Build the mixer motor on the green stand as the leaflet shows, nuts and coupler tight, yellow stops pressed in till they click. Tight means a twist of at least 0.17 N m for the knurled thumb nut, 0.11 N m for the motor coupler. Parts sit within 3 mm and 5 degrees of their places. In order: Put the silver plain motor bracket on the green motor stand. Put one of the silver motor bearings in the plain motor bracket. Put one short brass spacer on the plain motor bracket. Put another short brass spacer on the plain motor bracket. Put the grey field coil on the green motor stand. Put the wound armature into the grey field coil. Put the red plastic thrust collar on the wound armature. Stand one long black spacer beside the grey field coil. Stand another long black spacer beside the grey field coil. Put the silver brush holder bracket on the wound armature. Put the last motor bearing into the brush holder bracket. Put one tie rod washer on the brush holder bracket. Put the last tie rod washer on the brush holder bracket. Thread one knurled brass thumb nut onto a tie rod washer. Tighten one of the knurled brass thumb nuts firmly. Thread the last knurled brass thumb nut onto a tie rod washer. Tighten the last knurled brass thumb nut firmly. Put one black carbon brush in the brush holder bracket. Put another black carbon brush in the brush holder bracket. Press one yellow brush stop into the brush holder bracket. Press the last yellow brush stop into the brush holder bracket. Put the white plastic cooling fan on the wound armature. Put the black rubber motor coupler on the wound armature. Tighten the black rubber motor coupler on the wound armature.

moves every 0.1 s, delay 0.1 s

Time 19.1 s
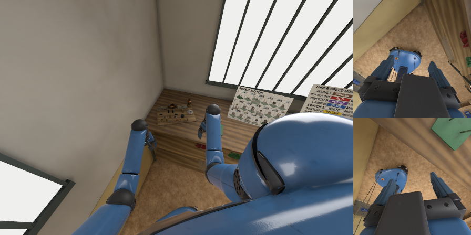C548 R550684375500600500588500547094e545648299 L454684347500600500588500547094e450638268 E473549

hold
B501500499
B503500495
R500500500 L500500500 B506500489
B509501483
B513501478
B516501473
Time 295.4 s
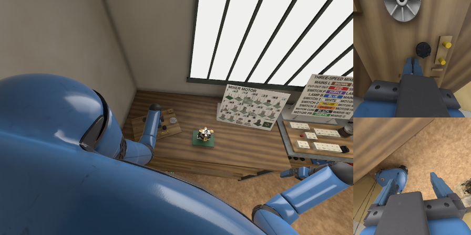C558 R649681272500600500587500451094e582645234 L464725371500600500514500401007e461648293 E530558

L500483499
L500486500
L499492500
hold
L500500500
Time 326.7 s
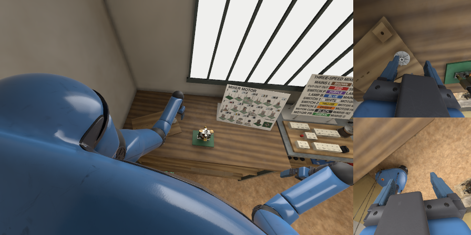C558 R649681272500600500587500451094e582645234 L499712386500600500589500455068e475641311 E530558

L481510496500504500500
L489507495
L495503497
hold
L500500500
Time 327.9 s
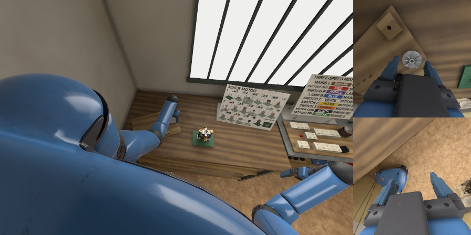C558 R649681272500600500587500451094e582645234 L492721384500600500590500455068e471642310 E530558

L500508500
L500504500
hold
hold
L500499499500500500460
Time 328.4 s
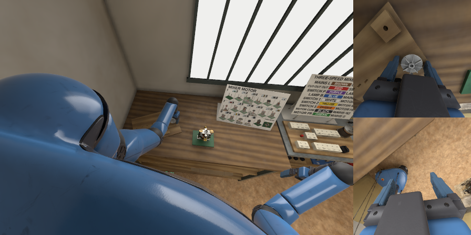C558 R649681272500600500587500451094e582645234 L492725384500600500590500456068e472641311 E530558

L500500499500500500460
L500500500500500500460
hold
L499499500500500500460
L500500500500500500490
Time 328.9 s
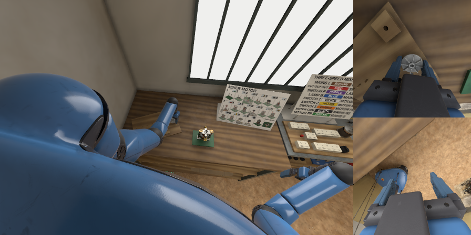C558 R649681272500600500587500451094e582645234 L492725384500600500590500456054e472641311 E530558

L500498500500500500490
L500491500500500500490
L500484499
L500483500
L500486500
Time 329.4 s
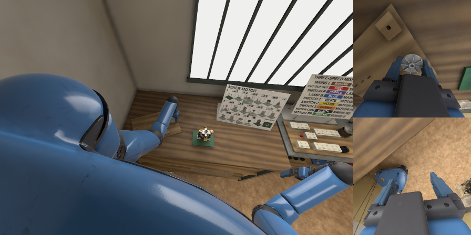C558 R649681272500600500587500451094e582645234 L492720384500600500590500456054e471642309 E530558

L500492500
L500497500
hold
hold
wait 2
L501493493500502500500
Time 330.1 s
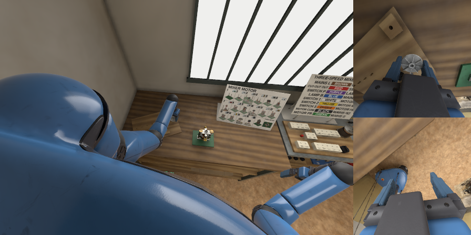C558 R649681272500600500587500451094e582645234 L492717384500600500590500456054e471642309 E530558

L504486487500505500500
L516481484500508500500
L528478482500510500500
L537476482500512500500
L542475481500513500500
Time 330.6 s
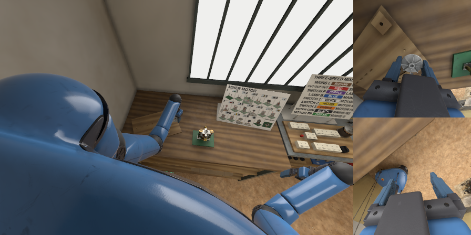C558 R649681272500600500587500451094e582645234 L499709378500600500584501446054e472645303 E530558

L543475479500513500500
L542475477499514500500
L540475475499514499500
L539474473499514499500
L537475470499513500500
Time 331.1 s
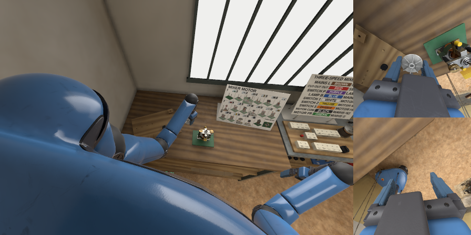C558 R649681272500600500587500451094e582645234 L522696366500600501568501426054e478645299 E530558

L535476468500513500500
L532480469500513500500
L529484472499511500500
L527491480499509500500
L525498488499508499500
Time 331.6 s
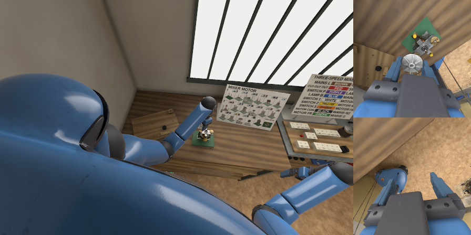C558 R649681272500600500587500451094e582645234 L540684350499600501548501412054e485644295 E530558

L519504495500505499500
L512506500
L506503502500500500500
hold
hold
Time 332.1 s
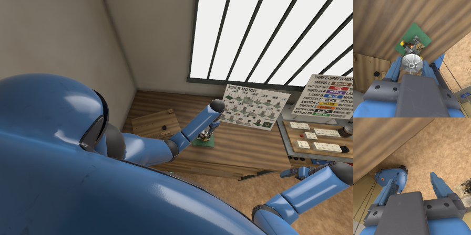C558 R649681272500600500587500451094e582645234 L550685347500600500541500409054e490642296 E530558

hold
hold
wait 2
L500505500
L500510500
L499511499
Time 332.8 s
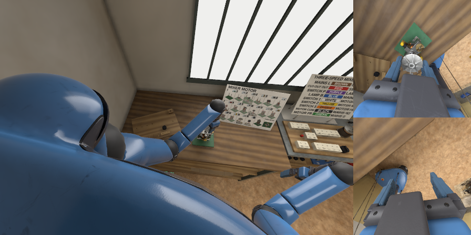C558 R649681272500600500587500451094e582645234 L550686347500600500541500409054e490642296 E530558

L499509499
L500507500
L500505500
L500503500
hold
